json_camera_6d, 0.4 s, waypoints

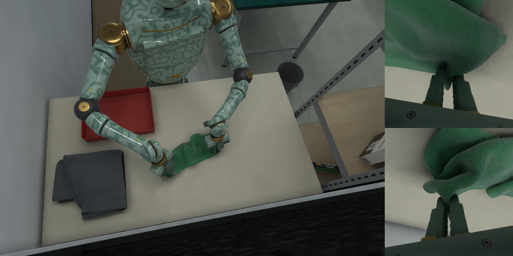R -101 197 1064, 29 52 80, 48 -80 35, 6. L 122 114 1163, 6 62 78, 94 -31 17, 13. Base. Camera 1136, 6 -37 -93
{"right": {"position": [-0.101, 0.197, 1.064], "rotation": [-0.826, -0.284, 0.487, 0.482, -0.803, 0.349], "gripper": 0.006}, "left": {"position": [0.122, 0.114, 1.163], "rotation": [-0.347, -0.719, 0.603, 0.936, -0.308, 0.171], "gripper": 0.013}, "base": [0.000, 0.000, 0.000]}

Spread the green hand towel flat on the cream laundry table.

{"right": {"position": [-0.100, 0.197, 1.065], "rotation": [-0.825, -0.285, 0.487, 0.483, -0.803, 0.349], "gripper": 0.006}, "left": {"position": [0.123, 0.116, 1.168], "rotation": [-0.347, -0.719, 0.603, 0.936, -0.309, 0.171], "gripper": 0.013}, "base": [0.000, 0.000, 0.000]}
